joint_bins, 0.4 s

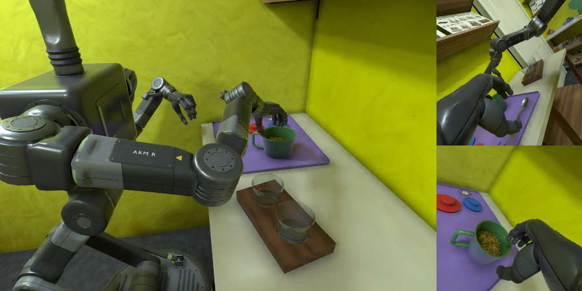R joints 76 1 -76 83 -144 60 -134, 529 191 154, 21 18 -96, 75 60 28, 54, tips 15 13 124, 21 81 125, 4 81 125, -12 82 122, -28 83 109. L joints -20 17 65 133 110 -97 -49, 223 330 153, 39 -42 -82, -55 61 -57, 52, tips 15 -13 125, 24 -80 125, 6 -80 125, -10 -40 66, -21 -39 60. Torso joints 273. Base. Camera 364 -582 541, -3 87 -50, 100 -1 -8

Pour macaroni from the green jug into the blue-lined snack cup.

137 116 113 112 132 109 131 142 128 128 128 128 128 128 128 128 128 128 128 128 128 128 128 128 128 128 128 128 128 128 137 128 128 128 128 128 128 128 128 128 128 128 128 128 128 128 128 128 128 128
